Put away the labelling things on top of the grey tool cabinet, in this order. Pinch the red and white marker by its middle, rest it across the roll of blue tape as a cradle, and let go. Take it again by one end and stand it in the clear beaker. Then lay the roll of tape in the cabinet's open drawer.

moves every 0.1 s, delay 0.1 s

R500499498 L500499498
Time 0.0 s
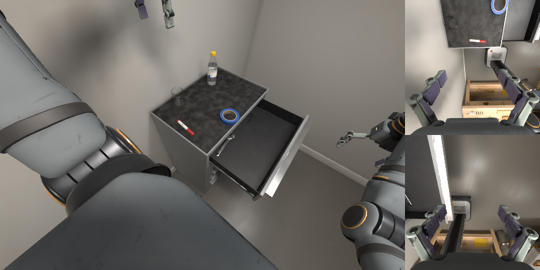C555 R638613306500600500576500435106e589584248 L468537374500600500576500435106e426497305

L499500498
L497504500500503500500
L494511503499507500500
L489522507498512499500
L485534511497517498500
L481547514497523498500
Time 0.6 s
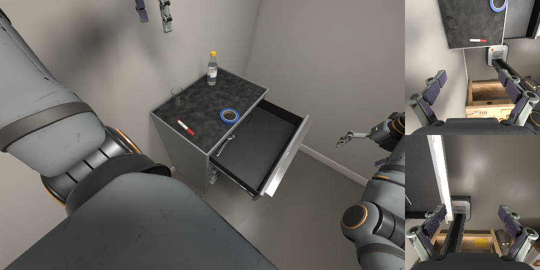C555 R638613306500600500576500435106e589584248 L466541376500600499571499430106e425499307

L480559515497528497500
L480570515497534496500
L483581513496538495500
L488589510497542494500
L494596505497544493500
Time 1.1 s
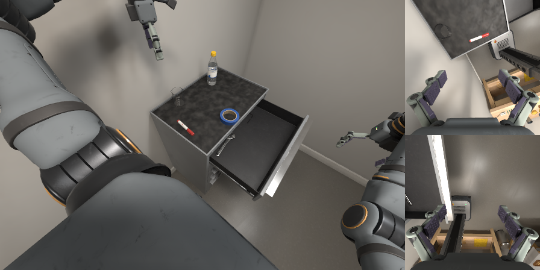C555 R639613306500600500576500435106e589584248 L459566382504600492538491408106e416516315

L501600500498546492500
L508601495499546491500e494582512
L515599490500546490500e499583506
L520594485501544490500
L525586481502542489500
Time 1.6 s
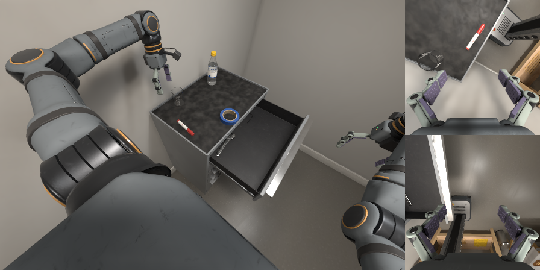C555 R639613306500600500576500435106e589584247 L460603383510598485479488403106e412546321

L528577478503539490500
L529566477503534490500
L528555478503529491500
L525542481503523492500
L520530485503517494500
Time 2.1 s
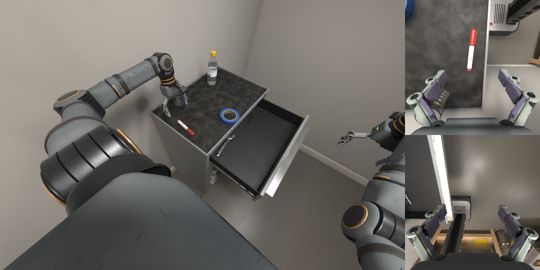C555 R639613306500600500576500435106e589584247 L470630376515597482435496424106e415572319

L513519490502511496500
hold
hold
hold
hold
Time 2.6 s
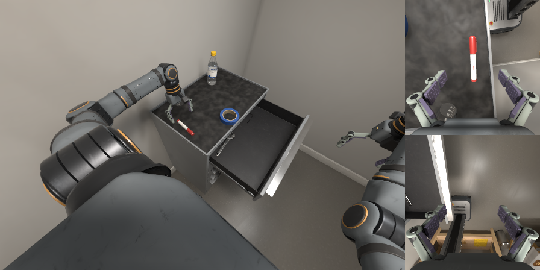C555 R638613306500600500576500435106e589584248 L475637373517597482426500433106e417580317

hold
hold
L500498497
L499497496
L499497495
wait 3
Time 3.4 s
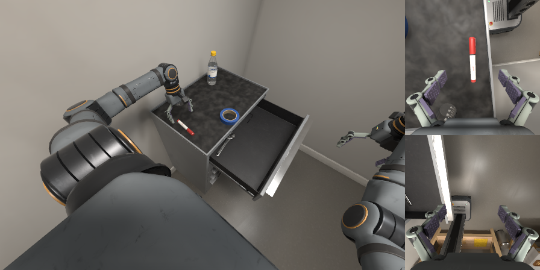C555 R638613306500600500576500435106e589584248 L475637373517597482426500432106e416579317

hold
L501510496500500500460
L503522494500500500460
L504532492500500500460
L505534492500500500460
L505531492500500500460
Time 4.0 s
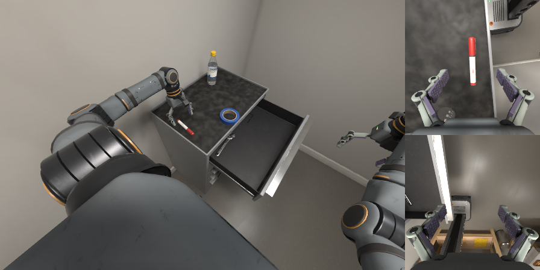C555 R638613306500600500576500435106e589584248 L475642372517597482426500432095e418583316

L504525493501500500464
L502516495
hold
hold
hold
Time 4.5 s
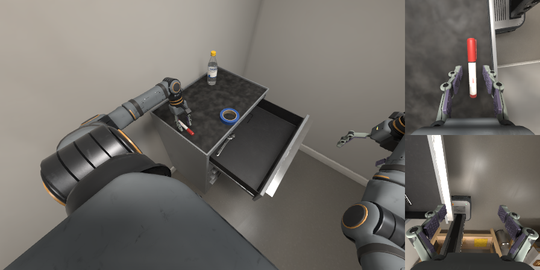C555 R638613306500600500576500435106e589584248 L477651370517597482426500432046e421590313

L500499498500500500500
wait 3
L500498498500500500460
L500498498500500500460
L500498498500500500460
L499499498500500500460
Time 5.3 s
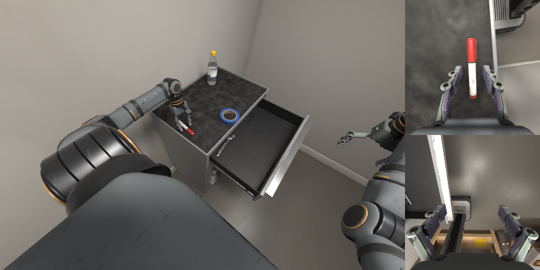C555 R638613306500600500576500435106e589584248 L477652370517597482426500432045e421590313

L499499498500500500464
hold
hold
hold
L501489499
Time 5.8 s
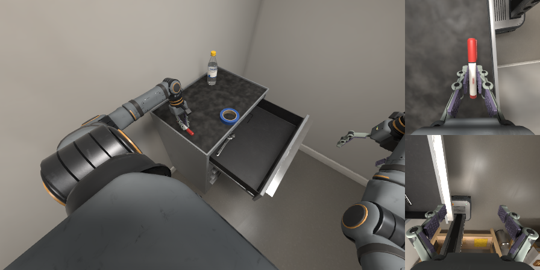C555 R638613306500600500576500435106e589584248 L477652370517597482426500432016e421590313

L503472500
L513457503501497500500
L529452508501494500500
L546460513501490499500
L561475518501488499500
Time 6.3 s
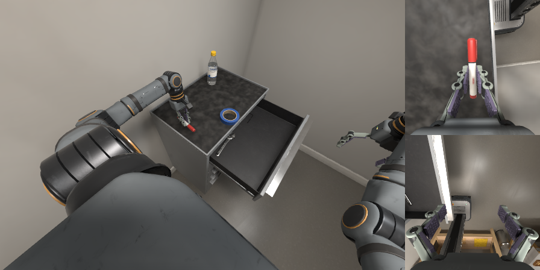C555 R639612306500600500576500435106e589584248 L480642371517597483428500431016e421587316

L570489521501486499500
L576497522502485499500
L578500522502485499500
L578501521503485499500
L576501520503485499500
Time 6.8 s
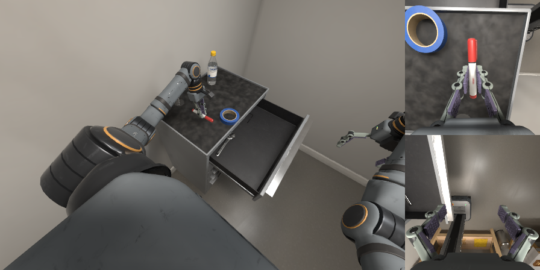C555 R638613306500600500576500435106e589584247 L503637380521597486441502419016e448600320

L574501520503486499500
L567501518503487499500
L558501515502489499500
L543500510502492499500
hold
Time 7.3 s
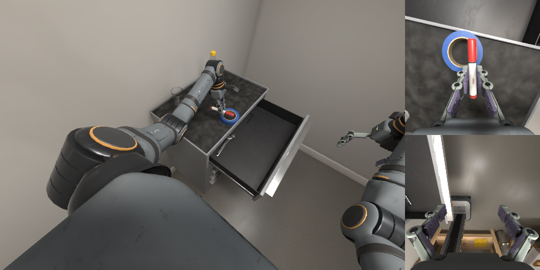C555 R638613306500600500576500435106e588584247 L529638388524597492456504410016e475598323

L512499501
L504499499501499500500
hold
hold
hold
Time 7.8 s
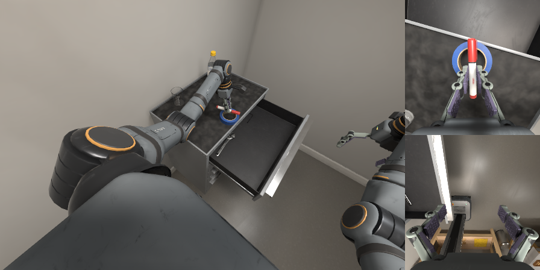C555 R638613306500600500576500435106e589584248 L536638390525597495460505409016e481596323

L501508499
L501516499
L501520499
L501519499
L500512499
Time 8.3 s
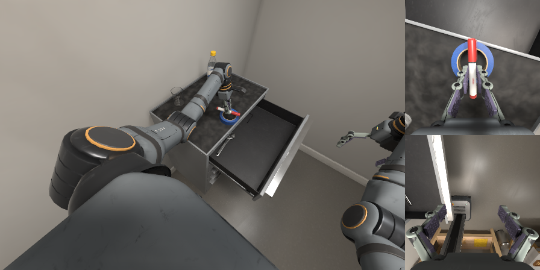C555 R638613306500600500576500435106e588584248 L537642390524597494460505408016e482596323

hold
hold
hold
hold
L500499499500500500526
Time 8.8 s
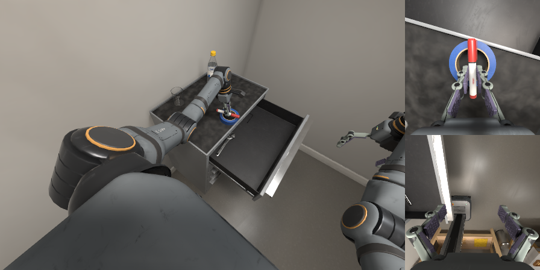C555 R638613306500600500576500435106e588584247 L537645390524597495460505409016e482596322

hold
hold
hold
hold
hold
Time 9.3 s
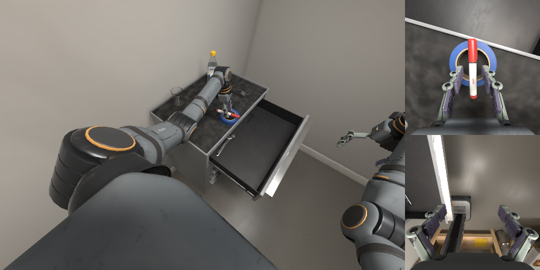C555 R638613306500600500576500435106e588584247 L537645390524597495460505409042e482596322

L495491499500500499500
L488479501500500498500
L476471506500500495500
L464472511499500492500
L458481514499501490500
L459490514499501490500
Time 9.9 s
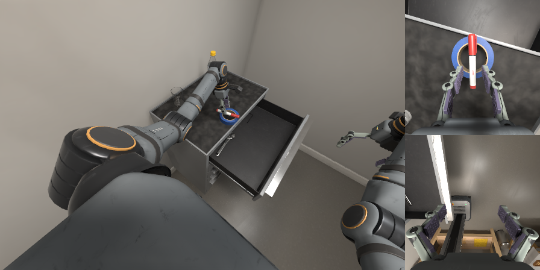C555 R638613306500600500576500435106e588584248 L532639392528596495460507408042e476596324

L469495511499501492500
L481498506
hold
L497498499500500499500
hold
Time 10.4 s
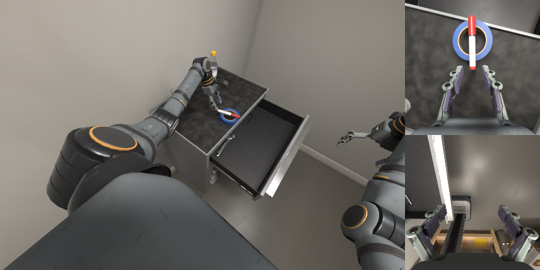C555 R638613306500600500576500435106e589584247 L521637396537593493460509409042e466595326

hold
hold
L504510497
L508522497
L511528496
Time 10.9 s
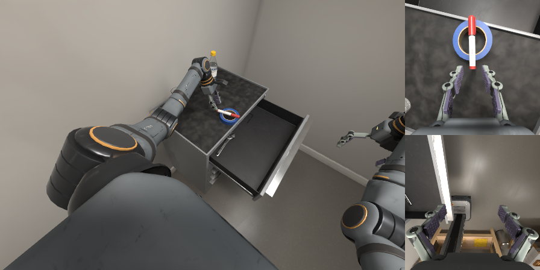C555 R638613306500600500576500435106e589584247 L521637396537592493460510409042e466595326

L510527496
L507518497
hold
hold
hold
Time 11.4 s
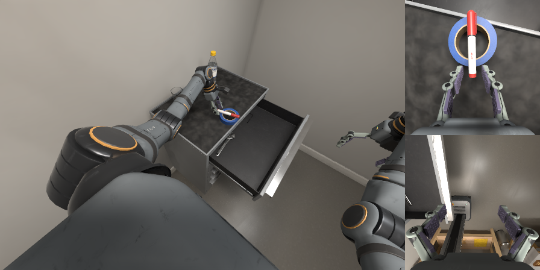C555 R638613306500600500576500435106e588584247 L524646396537592493460509409042e469597325

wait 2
L500498498
hold
L500498498500501500460
L499498498500501500460
L499499498500500500460
hold
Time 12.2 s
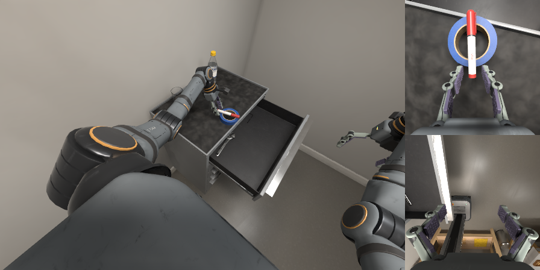C555 R638613306500600500576500435106e589584247 L524647396537592493460509409041e469597325

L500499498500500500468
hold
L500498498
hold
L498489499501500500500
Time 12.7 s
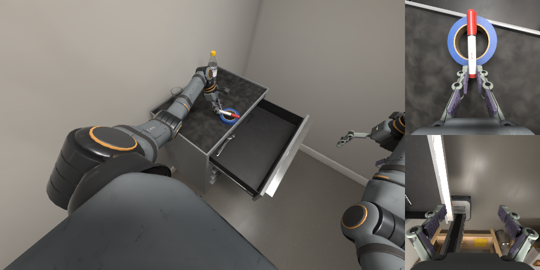C555 R638613306500600500576500435106e589584247 L524647396537592493460509409016e469597325

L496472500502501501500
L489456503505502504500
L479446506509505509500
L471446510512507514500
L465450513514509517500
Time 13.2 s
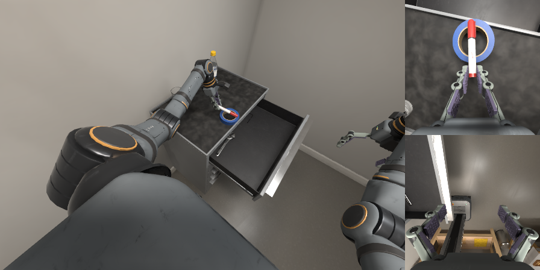C555 R638613306500600500576500435106e589584247 L522637397534594496458512410017e467596326

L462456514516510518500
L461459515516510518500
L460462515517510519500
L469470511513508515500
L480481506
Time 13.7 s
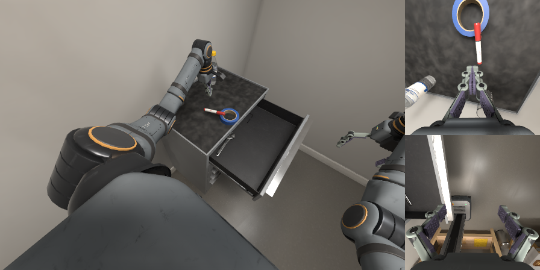C555 R638613306500600500576500435106e589584247 L508620402514598513444518419000e463593328

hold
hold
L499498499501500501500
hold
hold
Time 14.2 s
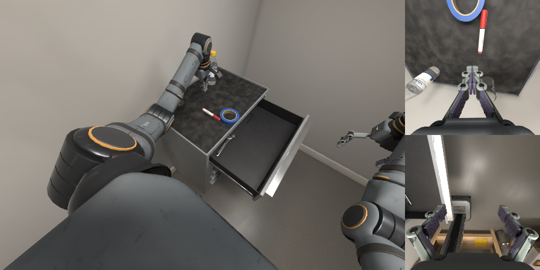C555 R638613306500600500576500435106e589584247 L503616404506598519439519423000e462593328

hold
L500517497496502501540
L501536497492503503540
L502554496488505504540
L502561496487505505540
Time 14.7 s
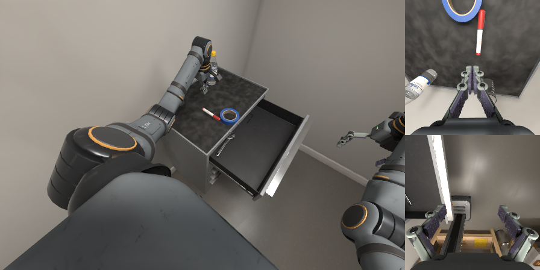C555 R638612306500600500576500435106e589584248 L503622404505599515437514423006e464593328

L502557496488505504535
L501548496490504504500
L500531496
hold
L500505497
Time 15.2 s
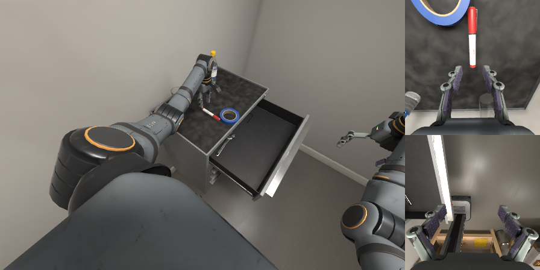C555 R638613306500600500576500435106e588584247 L504641403500600500433500426046e471592328

hold
L500499498500500500500
hold
hold
hold
L499511498
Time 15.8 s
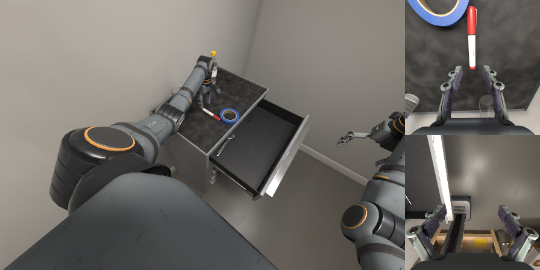C555 R638613306500600500576500435106e589584247 L504642403500600500433500426046e472592328

L499523498
L499531498
L499529499
L499519499
L500510498
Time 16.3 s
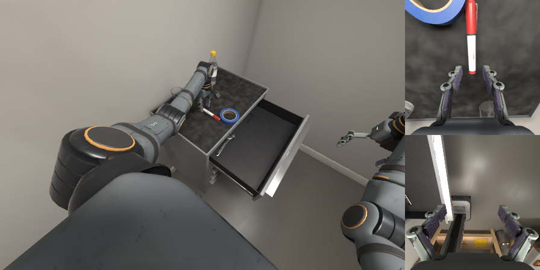C555 R638613306500600500576500435106e589584247 L504649403500600500433499426046e473592328

hold
hold
hold
hold
L499498498500500500460
L499498498500500500460
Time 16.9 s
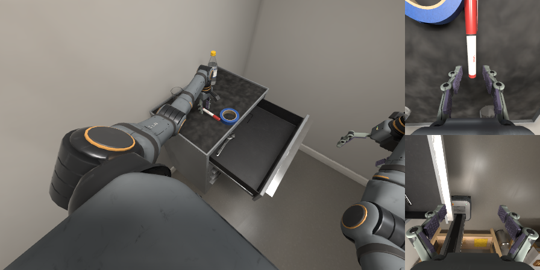C555 R638613306500600500576500435106e589584247 L504652404500600500433500426046e473593327

L499498498500500500460
L499498498500500500460
L500498498500500500467
hold
hold
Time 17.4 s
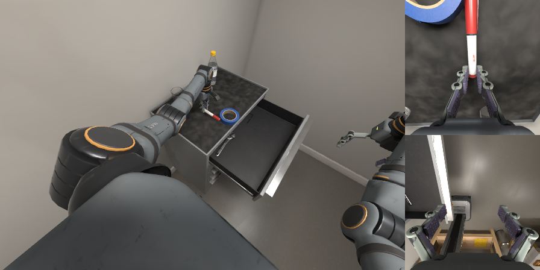C555 R638613306500600500576500435106e589584247 L504652403500600500433500426016e473592327

hold
L499496498
L498481499502500501500
L495463500503500503500
L488447503507500508500
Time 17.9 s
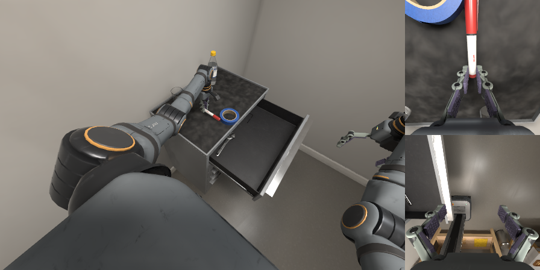C555 R638613306500600500576500435106e589584247 L504651404500600500433500426015e473593327

L481440505510499513500
L475441508514498517500
L472445510516498520500
L471450510517498521500
L471454511517498522500
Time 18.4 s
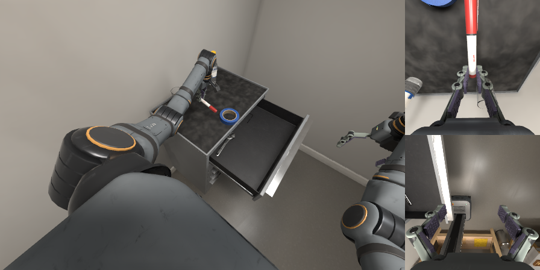C555 R638613306500600500576500435106e589584248 L497631406485598513433500426015e470594327

L471456511517498522500
L471459511517497522500
L471461511518497522500
L470464510518498522500
L471467510518498522500
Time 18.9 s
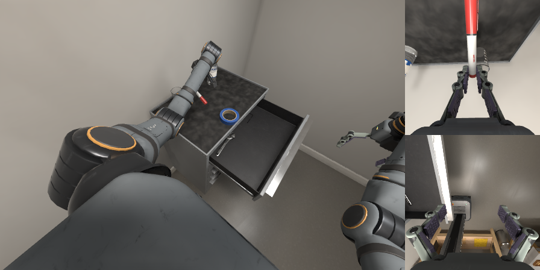C555 R638613306500600500576500435106e589584247 L487616411459585533436498423015e471595326

L471470510518498522500
L471474510518498522500
L471476510518498522500
L471479510518498522500
L472481510518498521500
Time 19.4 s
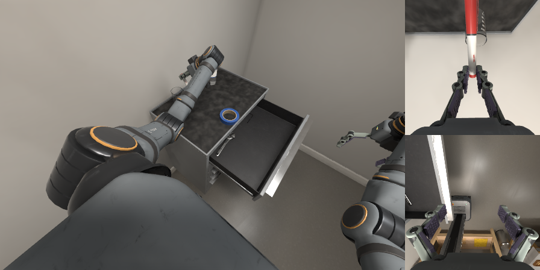C555 R638613306500600500576500435106e589584248 L476605416437561548438498422015e470598323

L473482509517498521500
L475484509516499520500
L478486507514499517500
L482489506512499514500
L488492503
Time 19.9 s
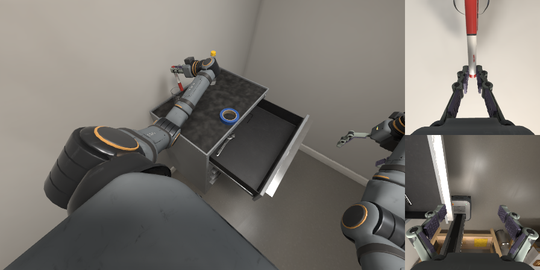C555 R638613306500600500576500435106e589584247 L466599420424531557440499420015e467602320

hold
L498497499502500502500
hold
hold
hold
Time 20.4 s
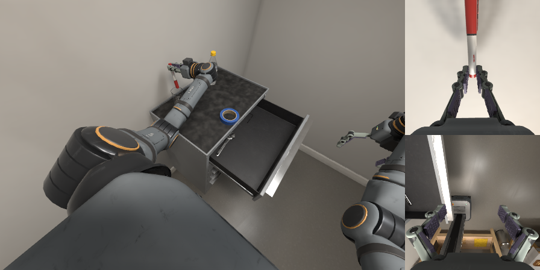C555 R638613306500600500576500435106e589584247 L463597421421521558441500419015e466603320

L499514498
L499529498
L499547498
L500555499
L500556499
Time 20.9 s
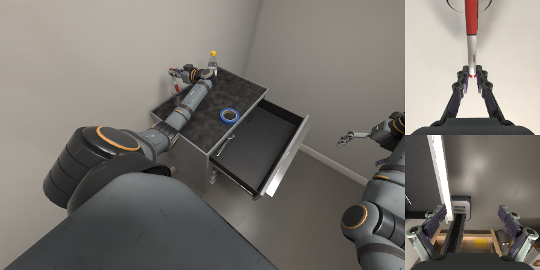C555 R638613306500600500576500435106e589584248 L463606421421521558441500419015e466604318

L500551499
L500542498
L500531498
L500519497
hold
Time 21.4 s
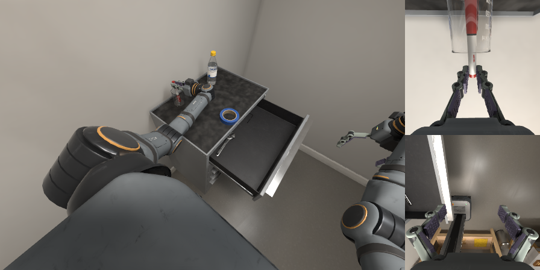C555 R638613306500600500576500435106e589584247 L463624421421520558441500419015e469606316

L500503498
hold
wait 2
L500498498500500500535
hold
hold
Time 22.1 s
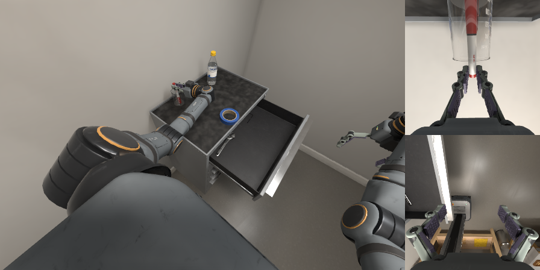C555 R638613306500600500576500435106e589584248 L463626421421521558441500419015e470606316

hold
hold
hold
hold
hold
hold
